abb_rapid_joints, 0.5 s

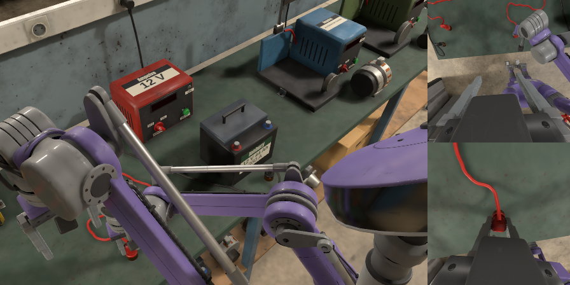R joints -31 30 104 -4 84 49, 470 120 44, 0 0 -100, -31 -95 0, 29. L joints 14 6 38 2 83 -14, 349 254 435, 0 0 -100, 0 -100 0, 80. Torso joints 294. Camera -42 297 1010, 50 -48 -72, -67 -74 2
T_ROB_R: MoveAbsJ [-31.0,29.6,104.4,-3.9,83.8,49.1], vmax, fine, tool0;
T_ROB_R: g_MoveTo 29.5;
T_ROB_L: MoveAbsJ [13.6,6.2,37.9,1.9,82.7,-13.7], vmax, fine, tool0;
T_ROB_L: g_MoveTo 80.0;
Set_torso [293.6];

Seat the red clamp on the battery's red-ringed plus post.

T_ROB_R: MoveAbsJ [-30.3,26.0,97.4,-3.8,83.7,46.8], vmax, fine, tool0;
T_ROB_R: g_MoveTo 0.0;
T_ROB_L: MoveAbsJ [13.5,6.1,37.9,1.8,82.7,-13.7], vmax, fine, tool0;
